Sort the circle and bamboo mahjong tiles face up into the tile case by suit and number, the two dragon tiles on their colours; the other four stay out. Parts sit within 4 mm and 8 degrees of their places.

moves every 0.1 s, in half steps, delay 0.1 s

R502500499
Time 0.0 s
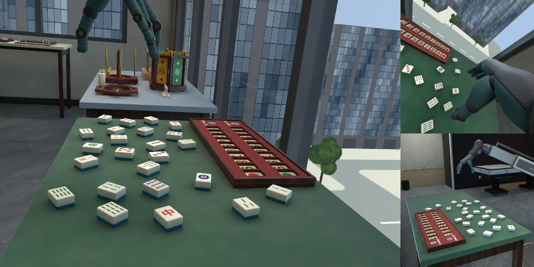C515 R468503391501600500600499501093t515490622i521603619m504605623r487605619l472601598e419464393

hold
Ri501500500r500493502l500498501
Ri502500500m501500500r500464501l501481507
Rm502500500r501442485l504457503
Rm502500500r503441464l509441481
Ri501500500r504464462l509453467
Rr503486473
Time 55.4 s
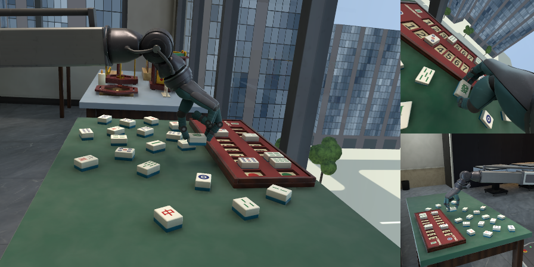C515 R507553448500600501597500522038t515518622i524571623m507571623r492528564l483531556e456506436

R500500497500498500500 B566479500
B563480500
B558482500
B552484500
B544486500
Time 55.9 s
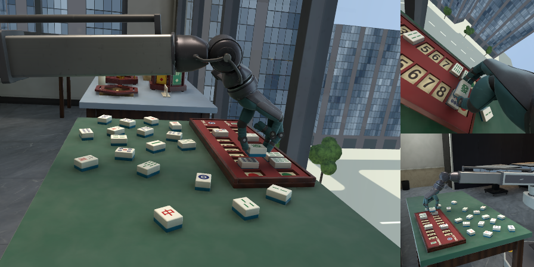C515 R541554439500600501597500523038t515518622i524571623m507571623r492528564l483531556e490506426

B536489500
B526492500
B515496500
hold
hold
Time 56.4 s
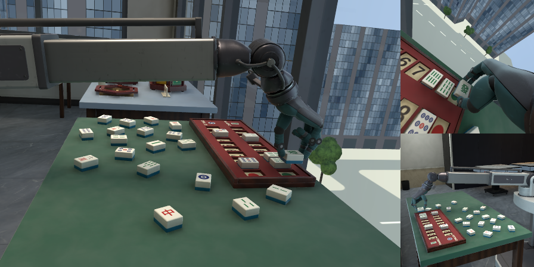C515 R558554434500600501597500523038t515518622i524571623m507571623r492528564l483531556e507506421

hold
hold
hold
hold
hold
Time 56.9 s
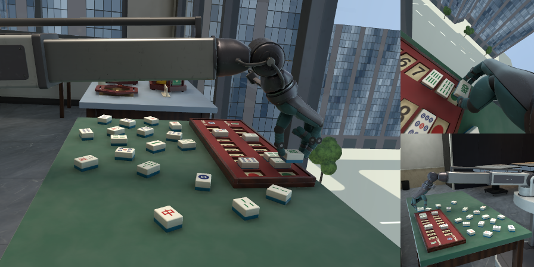C515 R558553434500600501597500523038t515518622i524571623m507571623r492528564l483531556e507506422

R496514495
R496528491
R496532491
R497526492500502500500
R499520496t502510499
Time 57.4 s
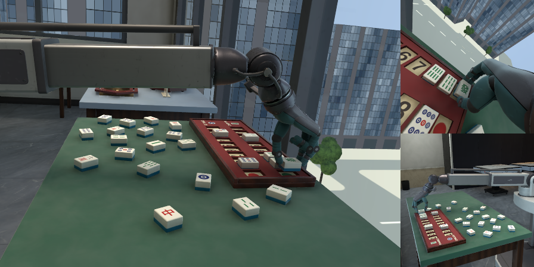C515 R557559433500600500597500523038t515518622i524571623m507571623r492528564l483531556e506510421

R499516498
R499512498
R499508498
hold
R502502499
hold
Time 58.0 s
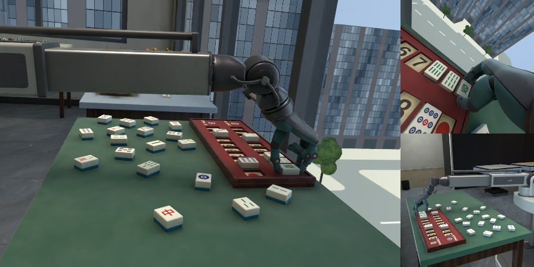C515 R556562432500600500597500522038t516518622i524571623m507571623r492528564l483531556e505514420

hold
Rt501507498i499496499m500497499
R502500499t500502500i500499500m500499500r500500499
Rt500499500i500501500m500501500r500500501
Rr499500500
Ri500501500m500501500r500500499
R499498498t500499500i500501500m500502500r500500499
R499488498t500497500i500503500m500503500
R499476498t500494500i500508500m500508500r500500503l500500504
R491466489500508500500t500493500i500511500m500510500r500501506l500500505
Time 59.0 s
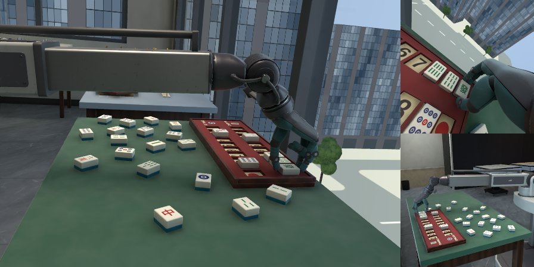C515 R556560432500600500597500522045t516514622i524574623m507575623r492528565l483531557e505513420

R479462479500518500500t499496500i500508500l500501509
R461466462500528500500t499500500r499503506l500500505
R445474449500534500500r499502505l500500506
R430486435500536500500l500501506
R420492428500538500500r500500502
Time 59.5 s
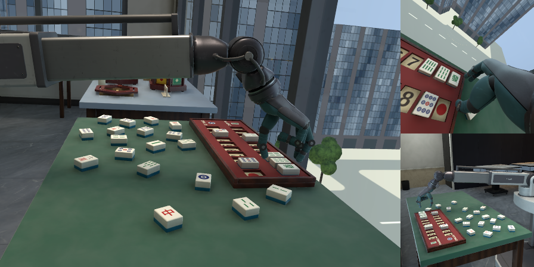C515 R549553425500600501600500504058t515511622i524584623m507584623r491531574l482531565e496506418

R416496423498538501500r500500502
R416498423498538501500l500501502
R418500422500538503500r500500501
R416502423500538503500
R417502425498538501500
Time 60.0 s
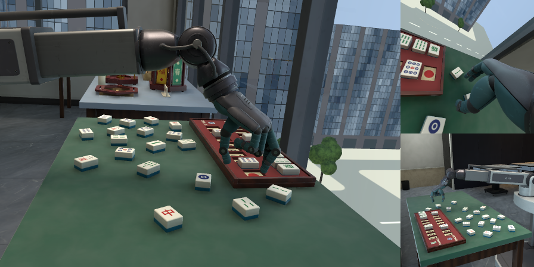C515 R525552404501600501594500467058t515511622i524584623m507584623r491531578l482532570e474505410

R416502423498538501500
R419504424498538501500
R419510424500538503500
R425516432500538503500
R434520440498538501500
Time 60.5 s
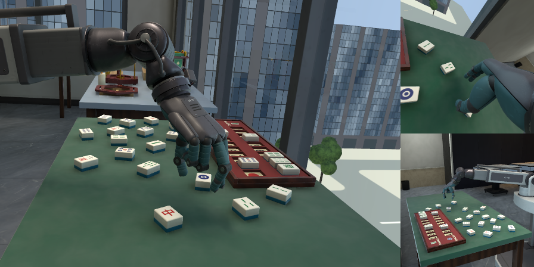C515 R502553384501600501577500437058t515511622i524584623m507584623r491531578l482532570e455506401

R453518455498532501500
R470512470500524503500
R486508485500514503500
hold
R502502499
